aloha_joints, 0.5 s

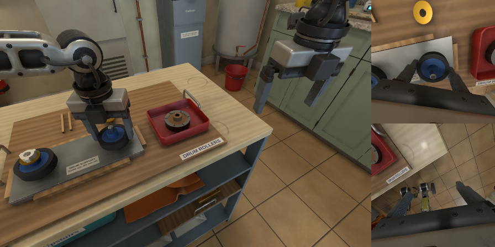R joints -26 129 32 115 -58 77 -139, 375 -276 163, 0 0 -100, 0 -100 0, 110. L joints 104 28 -107 94 -79 78 -124, 461 103 56, 0 0 -100, -12 -99 0, 74. Torso joints 307. Base. Camera 121 -16 385, 72 -14 -68, -19 -98 0
[1.807, 0.496, -1.875, 1.646, -1.374, 1.368, -2.166, 0.67, -0.450, 2.244, 0.564, 2.013, -1.017, 1.336, -2.428, 1.00, 0.307, 0.000, 0.000, 0.000]

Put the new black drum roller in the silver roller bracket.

[1.805, 0.492, -1.875, 1.637, -1.368, 1.373, -2.172, 0.88, -0.450, 2.244, 0.564, 2.014, -1.017, 1.336, -2.428, 1.00, 0.307, 0.000, 0.000, 0.000]
